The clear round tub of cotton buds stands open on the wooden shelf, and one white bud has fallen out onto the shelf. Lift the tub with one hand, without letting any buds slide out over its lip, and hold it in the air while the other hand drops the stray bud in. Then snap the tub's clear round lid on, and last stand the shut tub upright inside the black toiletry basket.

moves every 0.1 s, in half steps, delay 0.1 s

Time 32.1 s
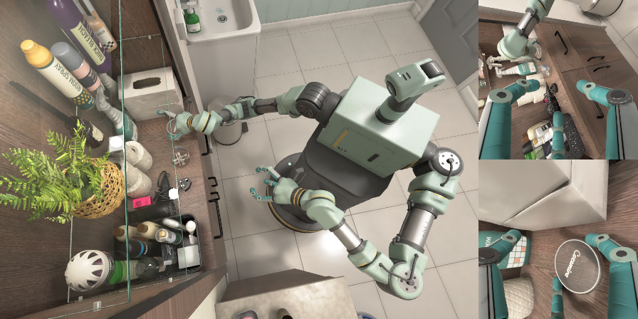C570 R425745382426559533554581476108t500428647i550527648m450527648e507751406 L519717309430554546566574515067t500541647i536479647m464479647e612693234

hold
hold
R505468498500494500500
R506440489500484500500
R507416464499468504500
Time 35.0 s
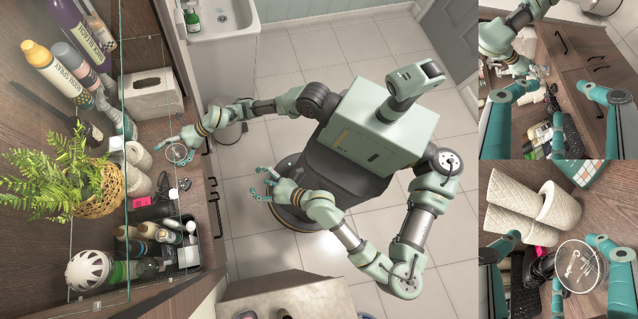C570 R433728342422553467549585520108t500428647i550527648m450527648e504750402 L519717309430554546566574515067t500541647i536479647m464479647e612693234

R497504497506500483500
R500500500503500492500
R504496501
hold
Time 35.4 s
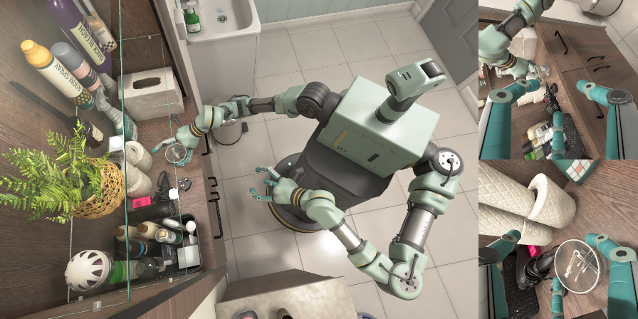C570 R432730341427562470557579523108t500428647i550526648m450527648e498744402 L519717309430554546566574515067t500541647i536479647m464479647e612693234

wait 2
Rt500513500i508504500m492504500
Rt500526502i510506499m490506499
Rt500522503i513507498m487507498
Rt500521501i507505499m494504499
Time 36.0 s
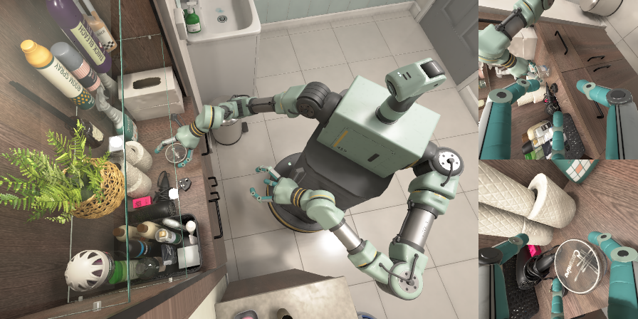C570 R432730341427562469557579523106t500445648i556530648m443531648e498744402 L519717309430554546566574515067t500541647i536479647m464479647e612693234

Rt500520500i500502500m501501500
Rt500520499i496500500m504499500
Rt500518498m504499500
Rt500518497
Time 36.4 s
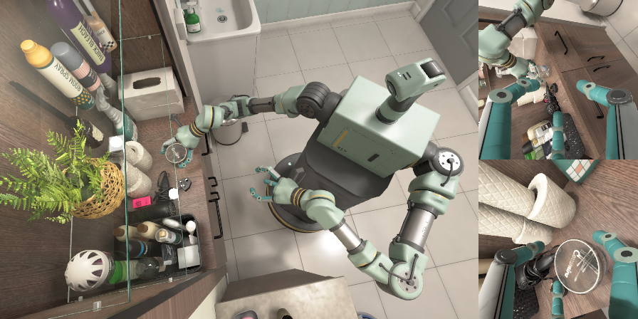C570 R432730341427562469557579523091t500472648i558533647m442532647e498744402 L519717309430554546566574515067t500541647i536479647m464479647e612693234

Rt500517497m501500500
Rt500517496
Rt500517495
Rt500516494
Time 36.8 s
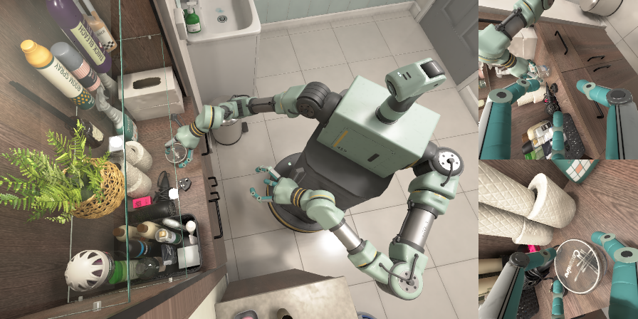C570 R432730341427562469557579523076t500493644i557533647m443532647e498744402 L519717309430554546566574515067t500541647i536479647m464479647e612693234

Rt500511495
R511502504
R524510509
R532518512
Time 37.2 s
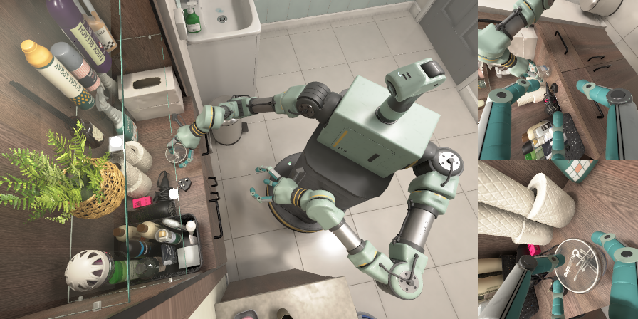C570 R434731342427562469557579523074t500504639i557533647m443532647e500745403 L519717309430554546566574515067t500541647i536479647m464479647e612693234

R528522512
R516522508
R509522503e519524494
R504526499t500501500e518522492
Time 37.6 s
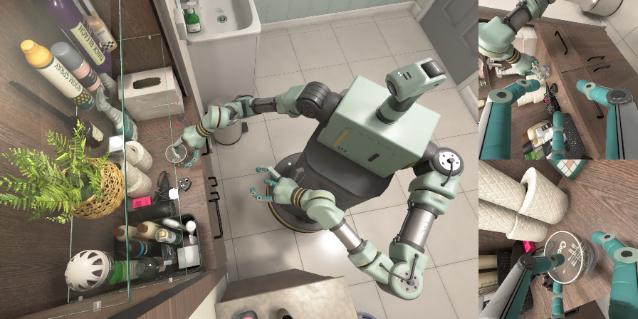C570 R437734344427561469556579523072t500501641i557533647m443532647e504749404 L519717309429554546566574515067t500541647i536479647m464479647e612693234

R501534498t500503500e518524492
R498536499t500507499e517518495
Rt500509498e512514496
Rt500508498
